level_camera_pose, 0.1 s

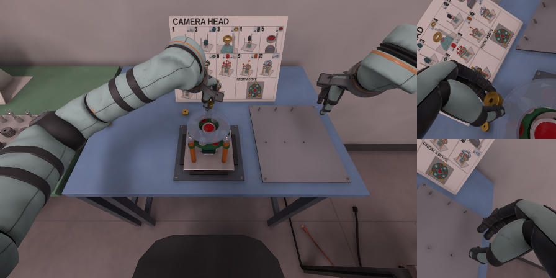R 286 306 317, 0 100 0, 35 0 94, 23, tips 13 22 105, 20 57 105, 5 57 105. L 0 360 382, 0 100 0, -39 0 -92, 17, tips 16 -24 104, 20 -54 106, 5 -53 104. Base. Head 0 48. Camera 509, 0 82 58, 100 0 0
R572577329500600500535500594023t500500500i500500500m500500500 L500590345500600500461500408017t500500500i500500500m500500500 B500500500 E500500

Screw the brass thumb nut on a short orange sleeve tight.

Ri500501500m500501500 L500590345500600500449500414002t499469486i497519493m500512494
